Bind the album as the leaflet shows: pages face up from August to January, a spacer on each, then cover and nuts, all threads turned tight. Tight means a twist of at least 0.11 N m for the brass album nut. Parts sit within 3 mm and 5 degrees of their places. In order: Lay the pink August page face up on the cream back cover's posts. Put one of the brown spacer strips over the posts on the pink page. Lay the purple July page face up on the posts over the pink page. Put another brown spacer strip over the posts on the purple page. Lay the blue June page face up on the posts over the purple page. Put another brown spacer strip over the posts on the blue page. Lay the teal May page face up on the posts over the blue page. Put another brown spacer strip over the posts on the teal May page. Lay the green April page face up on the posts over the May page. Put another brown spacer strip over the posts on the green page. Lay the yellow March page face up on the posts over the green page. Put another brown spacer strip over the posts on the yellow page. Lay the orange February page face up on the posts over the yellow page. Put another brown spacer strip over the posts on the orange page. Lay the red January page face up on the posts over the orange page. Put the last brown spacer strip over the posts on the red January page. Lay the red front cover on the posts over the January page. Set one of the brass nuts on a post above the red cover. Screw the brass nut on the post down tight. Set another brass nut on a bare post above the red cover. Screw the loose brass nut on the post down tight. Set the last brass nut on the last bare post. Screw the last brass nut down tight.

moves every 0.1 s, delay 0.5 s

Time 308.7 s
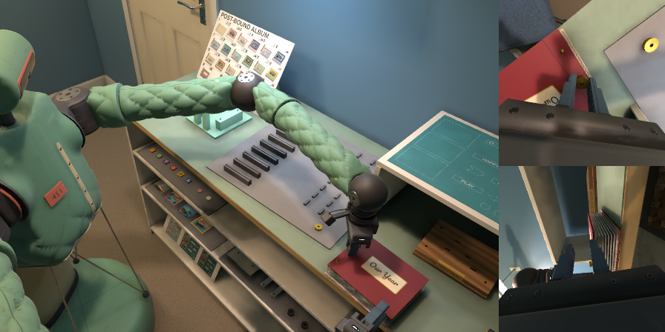C543 R580722369574499567507599493026e426672299 L570726413500600500508500600019e500669520

hold
hold
hold
L499498501500505500500
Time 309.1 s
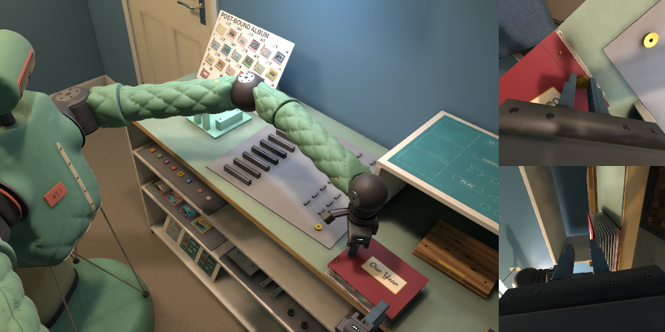C543 R580722369575499567507599493026e426672299 L570726413500600501515500599020e500669520

L499498501500510500500
L498498501500513500500
L499498501500497500500
hold
hold
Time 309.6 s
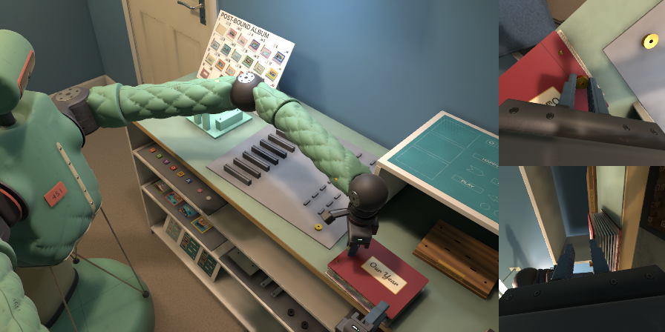C543 R580722369575499567507599493026e426672299 L570726413500600501513499599019e500669520

hold
hold
L499498501500500500512
hold
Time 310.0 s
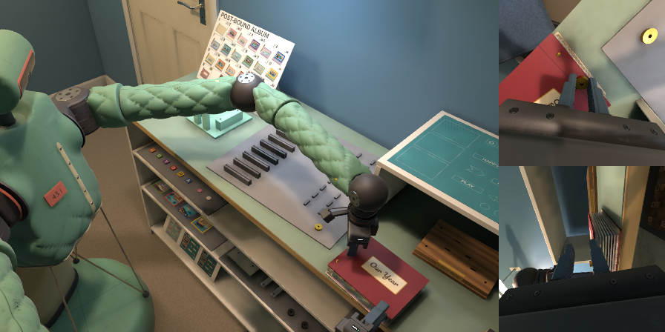C543 R580721369575499567507599493026e426672299 L570726413499600501516499599020e500669520

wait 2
L499497501
L499492502
L497486504
L494480509499496500500
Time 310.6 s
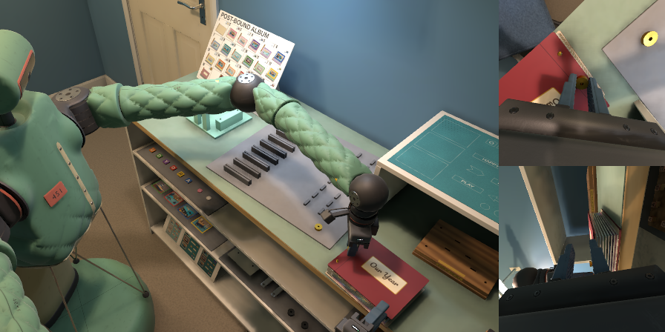C543 R580722369575499567507599493026e426672299 L570725413499600501516499599029e500669519

L489480516499492500500
L482489526500487499500
R499498502 L477500533500484499500
L476506536500483500500
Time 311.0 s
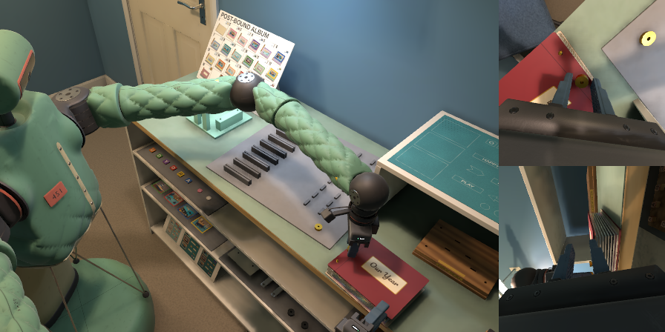C543 R580722369575499567507599493026e426672299 L570724413499600501516499599032e500669519

L477507535499483501500
L478506531499484500500
L481504526500487500500e495502524
L486502519500491501500
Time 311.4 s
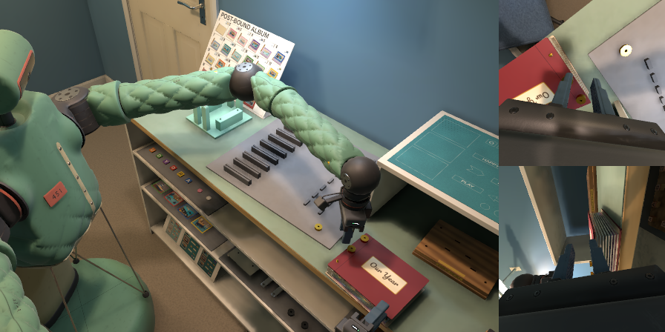C543 R580721369574499567507599493026e426672299 L564718421500600501502499600032e499665528

L492500512500494501500
L496500506
hold
hold
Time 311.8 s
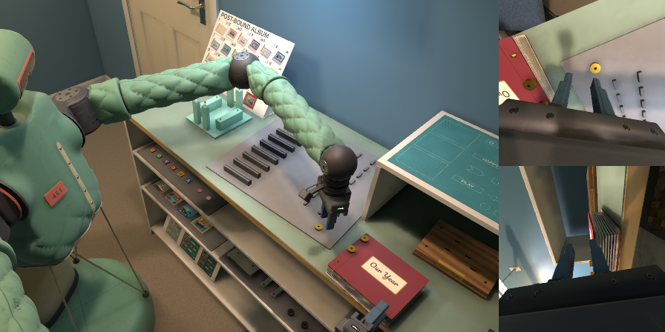C543 R580722369575499567507599493026e426672299 L555722434501600500478501598032e497665546

L499503501
L499509502
L499518502
L499522502
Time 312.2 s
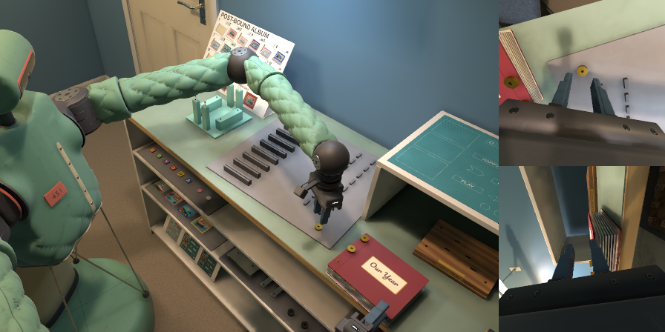C543 R580721369575499567507599493026e426672299 L553722439500600500471500596032e495665552

L499520501
L500513501
L499507501
L499503501
L499501501
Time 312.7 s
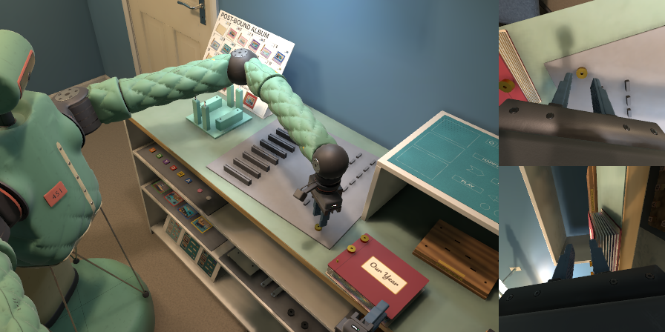C543 R580721369575499567507599493026e426672299 L553726439500600500471500596032e496667553

L499501501
hold
hold
L499499501500500500468
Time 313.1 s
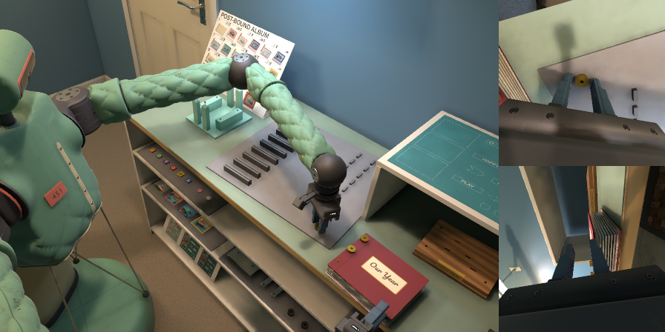C543 R580721369575499567507599493026e426672299 L553733439500600500471500596032e496670553

hold
hold
hold
hold
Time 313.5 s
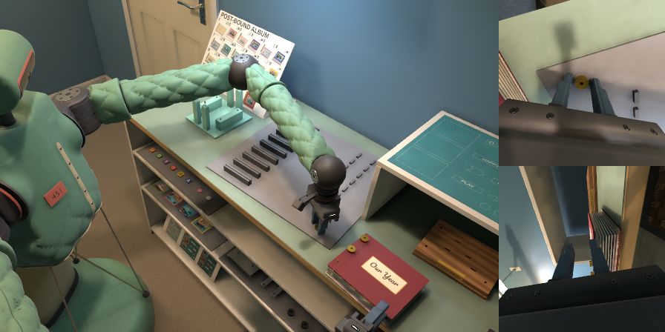C543 R580721369575499567507599493026e426672299 L553734439500600500471500596032e496671553

hold
hold
hold
L500491501
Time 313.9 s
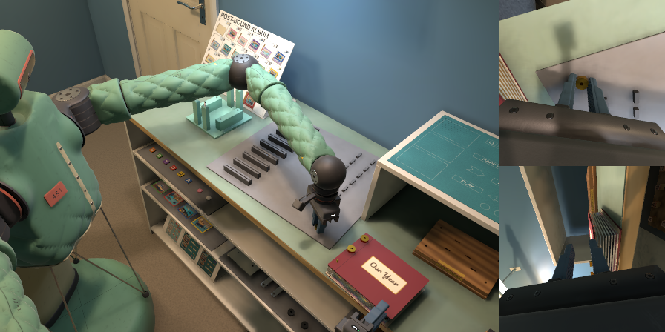C543 R580721369575499567507599493026e426672299 L553734439500600500471500596020e496671553

L500483499
L502473491500497500500
L505469480500494500500
L510473465500490499500e508490455
L514482453500487499500e509494443
L515489448500486500500e509500435
